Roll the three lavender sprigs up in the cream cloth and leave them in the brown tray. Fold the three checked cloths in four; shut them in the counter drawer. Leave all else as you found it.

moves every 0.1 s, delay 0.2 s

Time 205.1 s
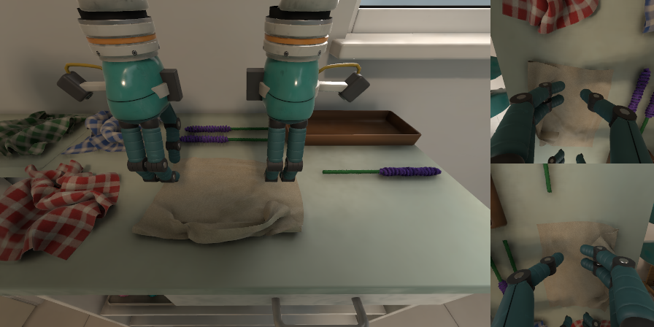C542 R512548303500600500499500400025t500478645i512520647m488521647e584475286 L472547305500600500502500600023t500521646i512481646m488480646e410453284 E500542

R499515503496500500500t500503500i500497500m500497500 L497515504496500500500t500497499
R499516503496500500500t500502500i500498500m500498500 L497516504496500500500t500497499i500501500m500501500
R499515502496500500500t500503499i500498499m500498499 L497515503496500500500t500496499i500502500m500503500
R499513500t500499500i500500501m500501500 L498512502t500501500i500500501m500499500
R500509497t500503499i500498499m500498499 L499509498t500498499i500503499m500502499
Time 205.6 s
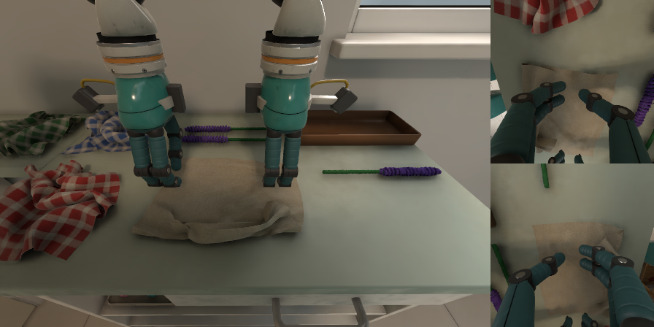C542 R512554304500600495499495400020t500481645i512518646m488518646e582479286 L471553307500600494502506600019t500518645i512483646m488481646e411458285 E500542

R500506494501500500500t500501501i500498501m500499501 L500506494501500500500t500500501i500502500m500502500
R500504493502500500500t500501500i500499499m500499500 L500504493502500500500t500499500i500502499m500501500
R500503494502500500500t500502500i500498500m500498500 L500503493502500500500t500497499i500502499m500502500
R501503497500500500500t500499500i500499500m500501500 L500503496500499500500t500500501i500500501m500502500
R500502499497500500500t500503500i500498500m500498500 L500502499497500500500t500498500i500501500m500501500
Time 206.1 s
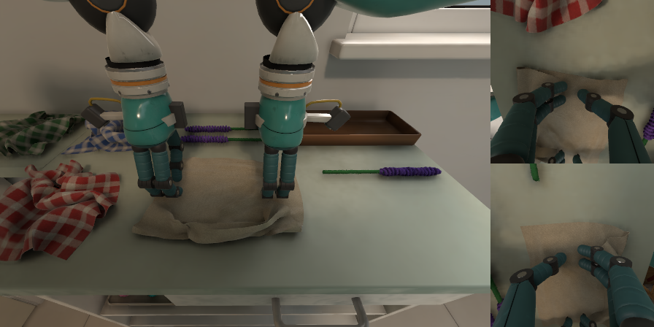C542 R511558302500600494499494400017t500483645i512516646m488517646e581482285 L470557305500600494502506600015t500517645i512485646m488483646e411460285 E500542

Rt500503499i500498499 Lt500498500i500502500m500501500e504499501
L500502500t500497499i500503499m500502500
Ri500498500m500498500 Li500503499
R500501500t500501500
Lt500500501i500501500
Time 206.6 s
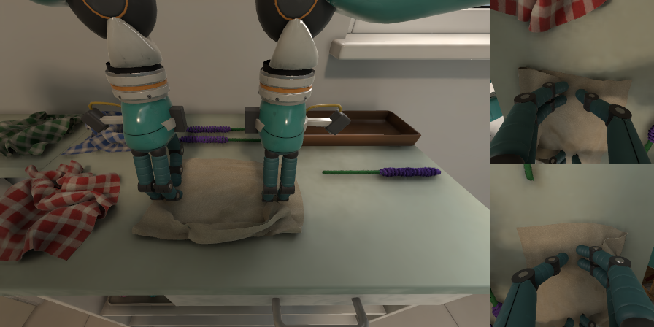C542 R511559301500600492499492400011t500486644i512513645m488515646e581483285 L471558304500600492502508600010t500513644i512487646m488485646e412460285 E500542

Ri500499500 Lt500502501m500499500
Rt500499501 Lt500503501i500499500
R500501498t500496501i500503500m500502500 L500501498t500505502i500497501m500498501
R500501497501500500500t500492502i500507501m500505501 L500501497501500500500t500509502i500493501m500495501
R501501497t500494502i500505501m500504501 L500501497t500507502i500495501m500497501
R501501497501500500500t500489502i500508501m500507501 L500501496501500500500t500512501i500492500m500493500
R500501497501500500500t500492502i500503500m500503500 L500501497501500500500t500509502i500498500m500498500
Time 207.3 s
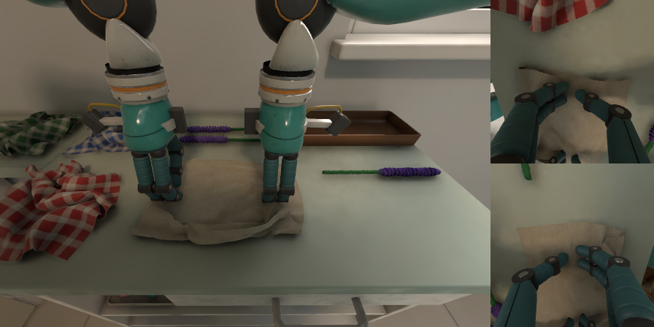C542 R511559301500600493499493400012t500485644i512514646m488515646e582483285 L471558304500600493502507600011t500514644i512486646m488484646e411460285 E500542

R500501497501500500500t500487501i500507500m500507500 L500502497501500500500t500514501i500493500m500493500
R500502498501500500500t500491502i500502500m500502500 L499502498501500500500i500497500m500497500
R500502498t500486501i500507500m500506500 L499502497t500515501i500493500m500493500
R500502497t500490501i500503500m500503500 L499502498i500496500m500497500
R500502497500500500500t500487500i500507500m500506500 L499502498500500500500t500513501i500493500m500494500
